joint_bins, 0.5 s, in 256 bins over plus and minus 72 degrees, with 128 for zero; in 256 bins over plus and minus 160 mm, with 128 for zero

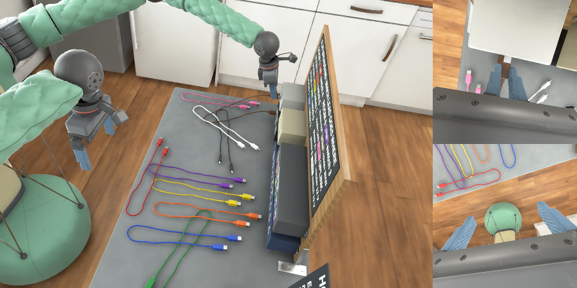R joints 119 48 -94 118 -65 97 -110, 619 -168 309, 0 0 -100, 0 -100 0, 110. L joints 111 42 -118 72 99 -66 31, 1014 409 140, 32 1 -95, 6 -100 1, 14. Torso joints 452. Camera 968 -635 902, -10 68 -72, 97 23 8

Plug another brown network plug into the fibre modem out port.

128 128 128 128 128 128 128 255 126 126 129 123 128 128 126 0 128
